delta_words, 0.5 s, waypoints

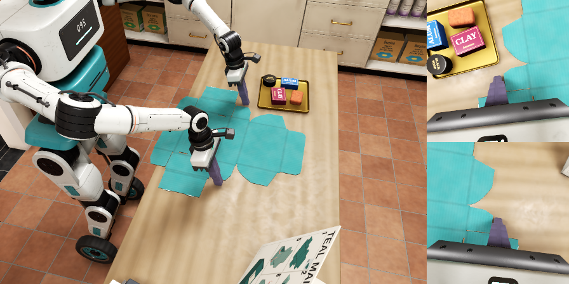R 10 874 644, 25 96 -8, -28 0 -96, 0. L 122 874 1028, 26 96 -8, -28 0 -96, 0. Base. Camera 889, 0 73 68, 100 1 0

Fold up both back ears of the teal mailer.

R right 15 near 20 tipaway 0 L right 10 near 45 tipaway 1 tipleft 1 B500500500
